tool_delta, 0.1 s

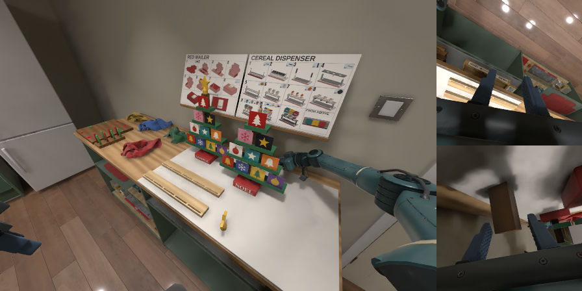R 303 494 616, -54 59 60, -74 0 -67, 58. L -380 308 137, 6 97 22, -96 0 27, 42. Base. Head -14 32. Camera 567, 0 53 85, 100 0 0

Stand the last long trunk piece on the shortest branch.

R500500500500500500460 L500500500 B500500500
